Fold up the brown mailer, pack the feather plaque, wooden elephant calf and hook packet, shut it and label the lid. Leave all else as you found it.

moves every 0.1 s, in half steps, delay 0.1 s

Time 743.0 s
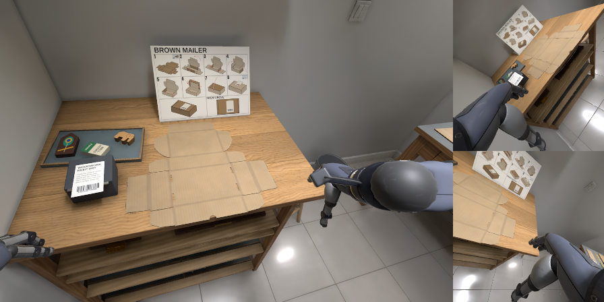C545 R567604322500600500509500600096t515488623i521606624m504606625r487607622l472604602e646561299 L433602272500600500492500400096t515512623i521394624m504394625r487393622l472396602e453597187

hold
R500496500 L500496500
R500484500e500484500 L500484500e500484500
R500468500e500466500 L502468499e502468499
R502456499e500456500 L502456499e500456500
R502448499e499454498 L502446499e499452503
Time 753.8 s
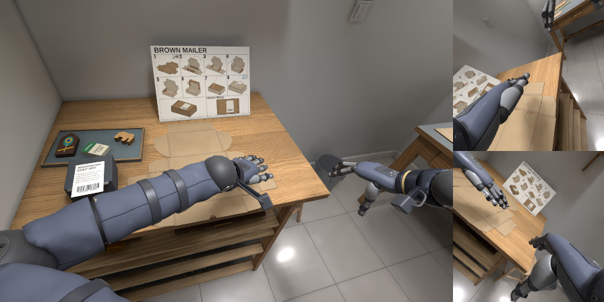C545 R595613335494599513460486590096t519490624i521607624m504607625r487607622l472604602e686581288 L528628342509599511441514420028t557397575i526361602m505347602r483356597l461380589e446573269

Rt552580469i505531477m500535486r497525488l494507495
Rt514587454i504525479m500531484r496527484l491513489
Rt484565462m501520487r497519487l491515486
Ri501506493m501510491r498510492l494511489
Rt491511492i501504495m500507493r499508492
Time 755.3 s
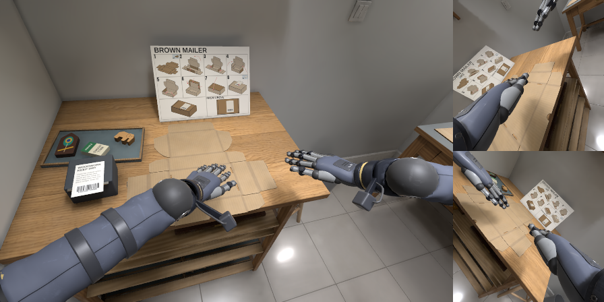C545 R563613336491599511438486577027t555604574i526640602m504653602r482645597l460621588e663581313 L497628326505599513463514408028t555396574i526360602m505346602r483355597l460379588e436573235

B500500575
Ll500501500 B500500575
R500498500 B500500574
B500500571
Ll499496495 B500500565
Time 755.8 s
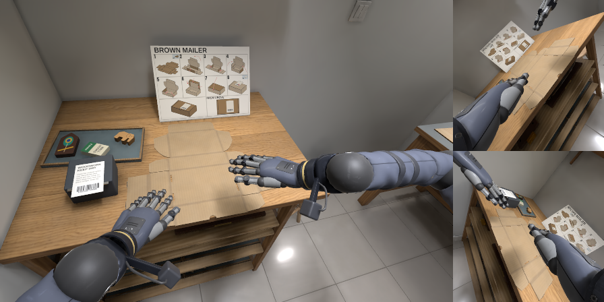C545 R531613328489599508420486559027t555604574i526640602m504653602r482645597l460621588e637581330 L470628302502599514489514402028t555396574i526360602m505346602r483355597l461381590e435573202

B500500558
B500500549
R503500501 B500500539
L502498504 B500500528
R503500501 Ll500498497 B500500517
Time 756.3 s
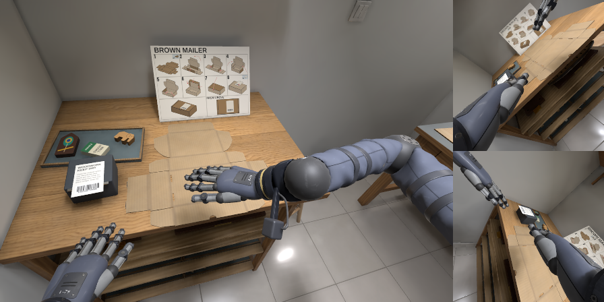C545 R509613317487599506410486542027t555604574i526640602m504653602r482645597l460621588e609581341 L454628279499599514509514401028t555396574i526360602m505346602r483355597l460379588e441573170

R504500503 L502500504 B502500506
B512500500
L501500502500502500500 B528500499
B540500499
B545500499
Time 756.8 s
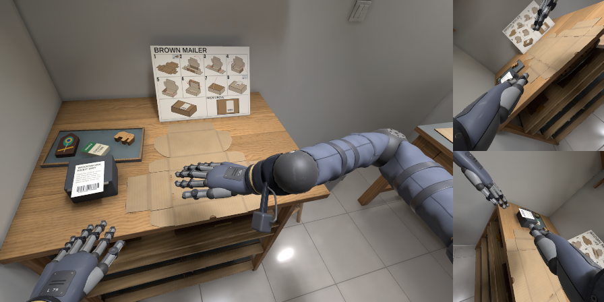C545 R504612322487599506410485541027t555604574i526640602m504653602r482645597l460621588e604581346 L450627284499599515509515401028t555396574i526360602m505346602r483355597l461379588e437573174

Li500497496 B540500500
B527500500
B511500498
B501500489
B498500474
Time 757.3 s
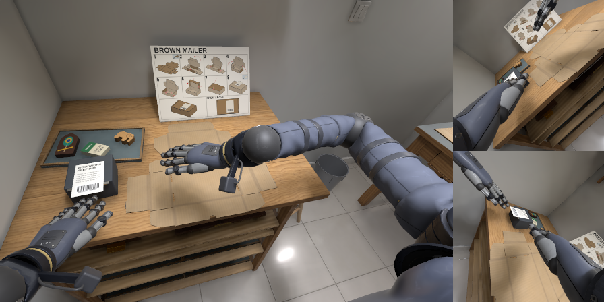C545 R496613336487599506410486542027t555604574i526640602m504653602r482645597l460621588e596581359 L441628298500599514508514401028t555396574i526360601m505346602r483355597l461379588e427573189

R503500501500502500500 L503500501 B499500457
R502504508 L500504509 B500500444
L502502508 B501500437
B500500435
B500500439
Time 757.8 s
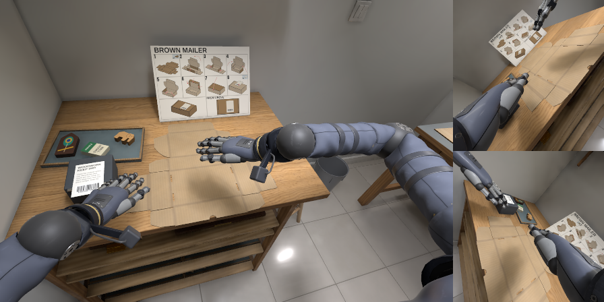C545 R517613346489599508420486558027t555604574i526640602m504653602r482645597l460621588e616581352 L456628320502599514489514402028t555396574i526360601m505346602r483355597l461379588e422573211

B500500447
B500500460
Li501497496 B500500476
R497500499 L496500497 B500500491
R496498497
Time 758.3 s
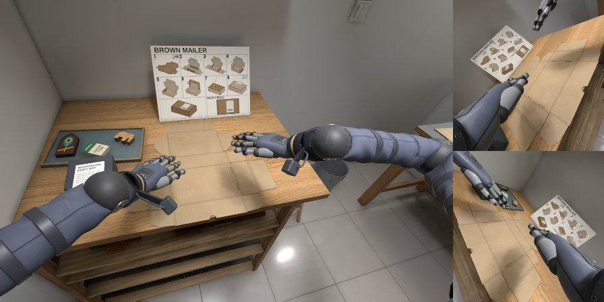C545 R536613352490599510430486570027t555604574i526640602m504653602r482645597l460621588e637581341 L471628335504599513474514404028t555396574i526360601m505346602r483355597l461379588e421573237

hold
hold
hold
hold
hold
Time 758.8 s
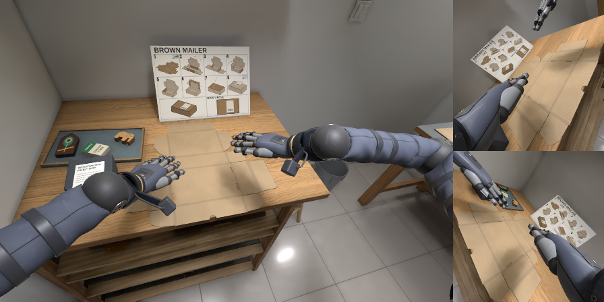C545 R535613352490599510430486570027t555604574i526640602m504653602r482645597l460621588e637581341 L471628334504599513474514404028t555396574i527360601m505346602r483355597l461379588e421573237

R502546499 L502532499
R502594499 L502564499
R504612500 L503578501
R505610502e511552481 L505576502
R504610498e508550480 L504574498
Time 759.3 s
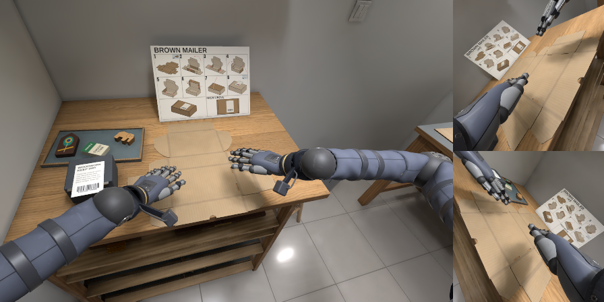C545 R536632352490599510430486570027t555604574i526640602m504653602r482645597l460621588e638590338 L471641334504599513474514404028t555396574i527360601m505346602r483355597l461379588e421577238

R504606498e501552479 L504570498
R504594498e501548479 L502560499
R502580499e500540482 L500550500
R502552499e499524489 L500534500
R500528500 L500522500l500501500
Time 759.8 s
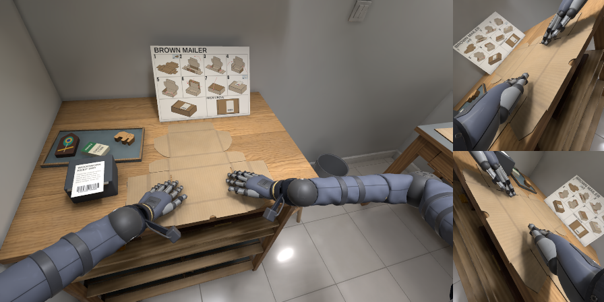C545 R536657351490599510430486570028t555604574i526641601m504654602r482645597l460621588e639603333 L472658334504599513474514404029t555396574i527359600m505346601r483355597l461379588e422584242

R502522499i501502497 L499520498
R503524501i501502497m501498502 L502524499i500498497m500502502
R515522495 L514522493m500503503r500500499l499496495
R530518488i502501498m501496504 L530518485i501499498m500504505
R548514479m501496505r500498503 L548514474m502504505r500502502
